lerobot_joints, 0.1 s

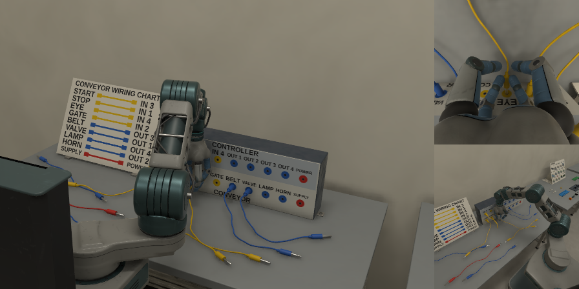R joints 52 -68 46 73 0 61 -26, 624 -2 862, 0 0 -100, 74 67 0, 26, tips 0 -26 157, 27 0 158, 0 19 160, -19 0 160. Torso joints 565. Base. Camera -749 -604 1625, 86 33 -38, 37 -93 5
{"j1.pos": 52.2, "j2.pos": -67.7, "j3.pos": 46.0, "j4.pos": 73.4, "j5.pos": -0.3, "j6.pos": 60.8, "j7.pos": -26.3, "grip.pos": 16, "thumb_x.pos": 0.0, "thumb_y.pos": -26.3, "thumb_z.pos": 157.4, "index_x.pos": 26.6, "index_y.pos": 0.0, "index_z.pos": 157.6, "middle_x.pos": 0.0, "middle_y.pos": 19.0, "middle_z.pos": 159.5, "ring_x.pos": -18.7, "ring_y.pos": 0.0, "ring_z.pos": 159.5, "t1.pos": 565.1, "forward.pos": 0.0, "left.pos": 0.0, "turn_left.pos": 0.0}

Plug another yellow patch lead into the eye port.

{"j1.pos": 51.4, "j2.pos": -66.7, "j3.pos": 46.6, "j4.pos": 72.4, "j5.pos": -0.2, "j6.pos": 61.2, "j7.pos": -26.6, "grip.pos": 7, "thumb_x.pos": 0.0, "thumb_y.pos": -26.8, "thumb_z.pos": 157.5, "index_x.pos": 26.5, "index_y.pos": 0.0, "index_z.pos": 157.7, "middle_x.pos": 0.0, "middle_y.pos": 4.6, "middle_z.pos": 152.8, "ring_x.pos": -5.1, "ring_y.pos": 0.0, "ring_z.pos": 153.2, "t1.pos": 565.1, "forward.pos": 0.1, "left.pos": 0.0, "turn_left.pos": 0.0}
